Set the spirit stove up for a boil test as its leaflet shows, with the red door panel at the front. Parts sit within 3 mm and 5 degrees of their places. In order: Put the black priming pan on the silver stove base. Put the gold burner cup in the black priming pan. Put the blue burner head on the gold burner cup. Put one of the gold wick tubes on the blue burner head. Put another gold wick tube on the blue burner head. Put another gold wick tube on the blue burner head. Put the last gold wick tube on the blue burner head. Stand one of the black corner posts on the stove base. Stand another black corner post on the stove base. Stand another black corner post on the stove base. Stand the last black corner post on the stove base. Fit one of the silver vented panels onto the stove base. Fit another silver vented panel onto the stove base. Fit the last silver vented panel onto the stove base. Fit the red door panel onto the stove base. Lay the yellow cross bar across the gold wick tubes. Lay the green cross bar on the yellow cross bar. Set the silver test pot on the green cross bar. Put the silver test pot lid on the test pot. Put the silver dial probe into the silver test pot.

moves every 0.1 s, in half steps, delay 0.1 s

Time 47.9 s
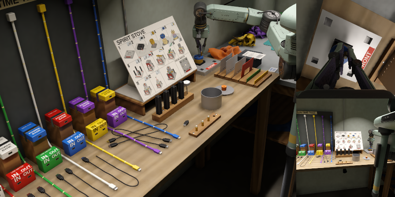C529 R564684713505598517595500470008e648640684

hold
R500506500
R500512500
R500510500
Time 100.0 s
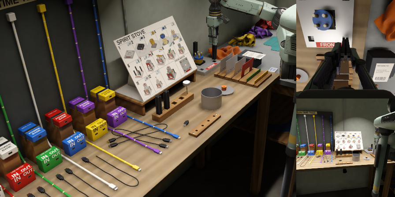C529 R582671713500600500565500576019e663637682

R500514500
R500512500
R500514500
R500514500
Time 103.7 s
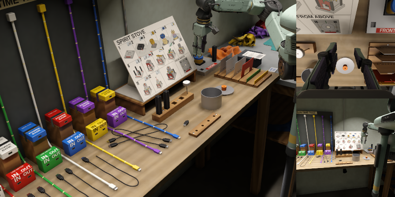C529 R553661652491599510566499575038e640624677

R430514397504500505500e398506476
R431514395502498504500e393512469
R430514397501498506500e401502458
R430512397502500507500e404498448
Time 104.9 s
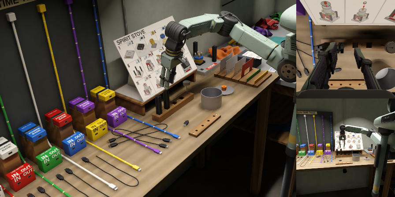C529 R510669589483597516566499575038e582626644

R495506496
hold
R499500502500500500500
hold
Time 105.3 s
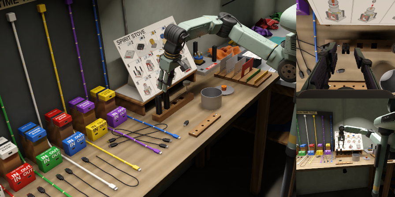C529 R509670587481597516565500576038e581627643

hold
hold
R501514498
R501526498
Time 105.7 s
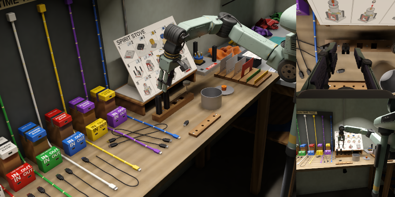C529 R509671588481597516565500576038e581627643

R502532501
R502528501
R501526498
R500522500500500500474
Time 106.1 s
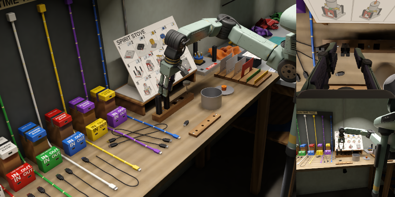C529 R509677588481597516565500576038e581629644

R500514500
R500508500
hold
hold
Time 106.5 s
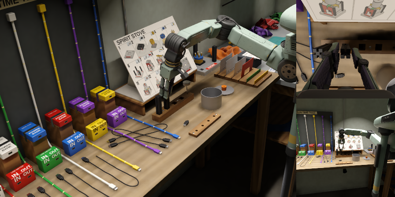C529 R509680588481597516565500576024e580630644

hold
hold
hold
R500480500500500500490
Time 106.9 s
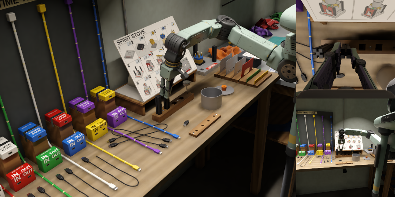C529 R509680587481597516565500576020e580630644

R500460500
R500444500
R502438504
R518426526
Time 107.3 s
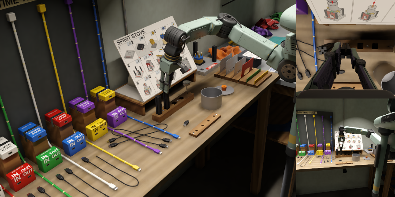C529 R509673588481597516565500576019e581627643

R537420553
R555426577
R562440587
R567454593
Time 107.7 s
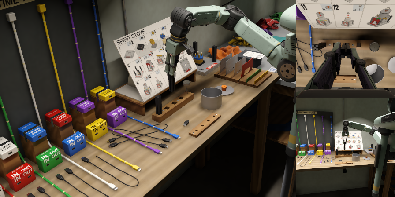C529 R518655600481597516565501576019e590620649

R570464596
R575472597
R575476599
R575482599e585522560
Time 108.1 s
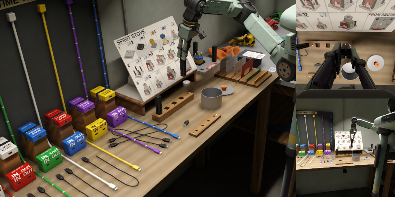C529 R533648620480597516565501576019e608619663

R577486601
R574492601
R572498604
R565506607e605512527
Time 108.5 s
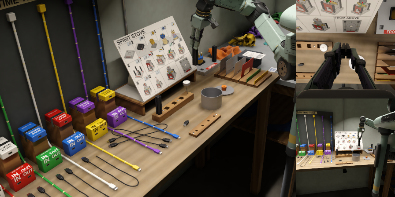C529 R548645638481597516565501576019e627624675

R554512611e600512520
R539518615e582518514
R521528621e568514509
R498538619e537518508
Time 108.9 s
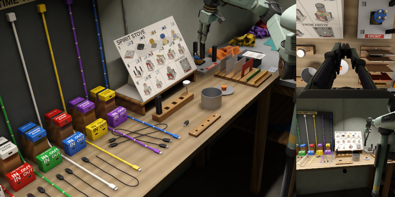C529 R560648665481597516565500576019e647628679

R477542610e504526511
R456548605
R441550601
R433550592
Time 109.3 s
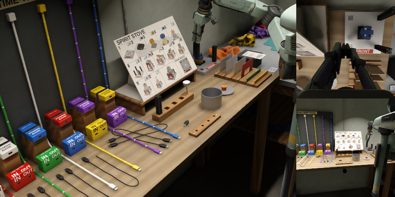C529 R554657688482597515565500576019e650633681

R428550586
R435542569
R445536553
R463528532
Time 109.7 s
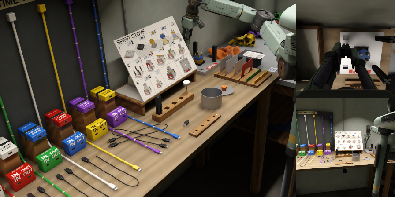C529 R541667706482597515565500576019e637638682

R479522514
R490514503
hold
hold
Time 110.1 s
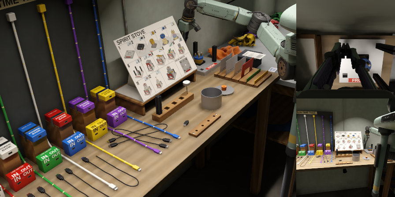C529 R537671709481597516565500576019e633640682

hold
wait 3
R501498498
hold
R500498500
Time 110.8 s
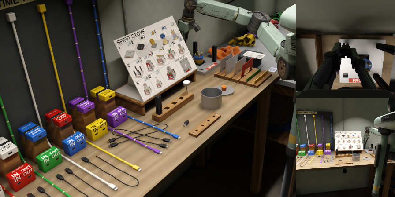C529 R537671709481597516565500576019e633640682

hold
hold
R500506500
R502510501
R502514501
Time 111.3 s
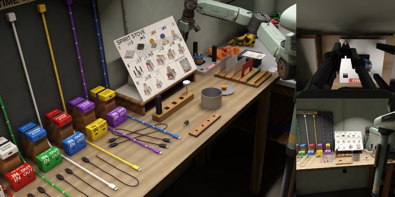C529 R537672709481597516565500576019e633640682

R502514501
R500516500
R500516500
hold
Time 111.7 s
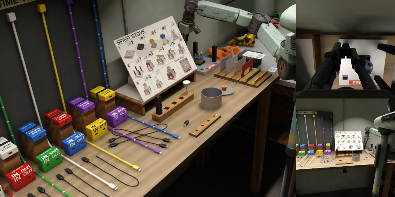C529 R537675709481597516565500576019e634642683

hold
hold
R500510500
R500520500
R500520500
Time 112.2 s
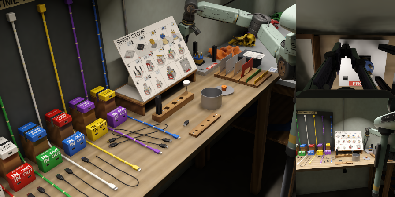C529 R538676709481597516565500576019e634643683

R500514500
hold
hold
hold
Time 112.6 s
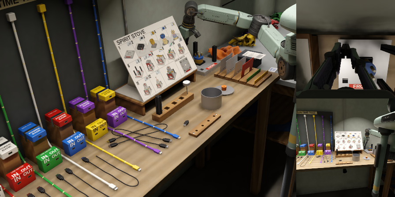C529 R537680709481597516565500576019e635645684

R500500500500500500510
hold
hold
hold
hold
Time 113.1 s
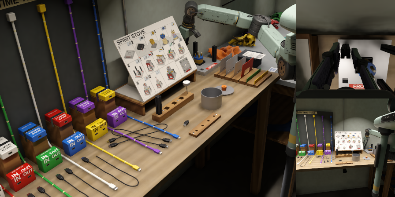C529 R537680709481597516565500576029e635645684

hold
R500490500
R500470500
R508448493500500500509
R518432483
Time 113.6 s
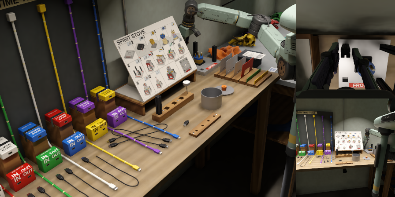C529 R538677709481597516565500576029e634643683

R539432465497500498500
R562440441495500494500
R576456422493500492500
R578470411493500492500e554490501
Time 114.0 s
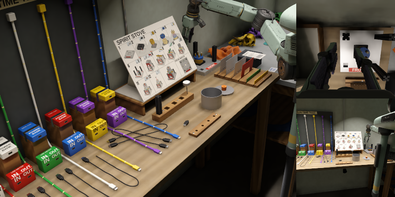C529 R545663701483597515565500576038e640636682

R568476401492500491500e541490499
R548478391490500490500
R516476382493500490500
R482476381494500491500
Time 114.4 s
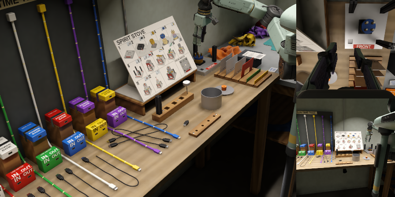C529 R558658684487599511565500576038e649633681

R454480388493500492500
R438488393494500495500
R431496395495500496500
R427500395495500496500
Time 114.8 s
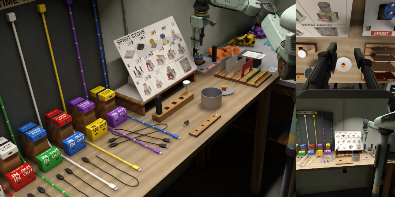C529 R551653657493600507565500576038e636626677

R427506397
R430512400497500498500
R433516399
R433520399498500499500
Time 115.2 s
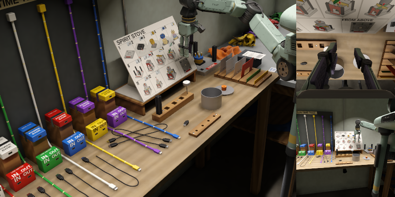C529 R536654635496600504565499576038e615622669

R433522397497500500500
R434522398497500500500
R434524398497500498500
R434528398
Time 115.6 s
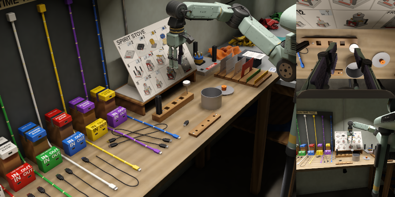C529 R521658614497600503565500576038e597622657

R436530396497500500500
R437530397497500500500
R443528407
R450524420498500499500
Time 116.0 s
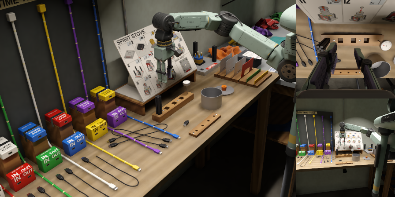C529 R508664592499600501566499575038e580626640

R465520443
R480520467
R490516487
R497508498
